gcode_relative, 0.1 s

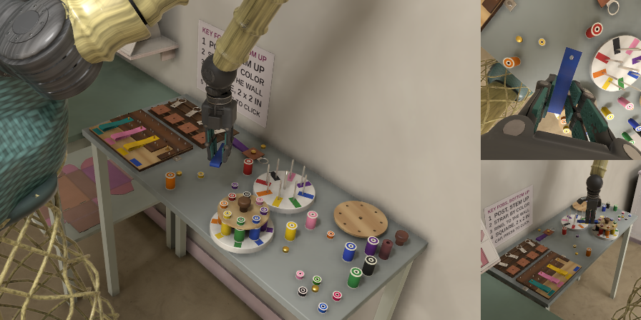R 522 -226 156, 1 -6 -100, 40 -92 6, 26. Base. Camera -363 -900 905, 68 46 -57, 60 -79 7

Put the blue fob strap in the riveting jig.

G91 G1 X0.4 Y27.5 Z-0.1 A0.0 B0.0 C-2.2 S25.5
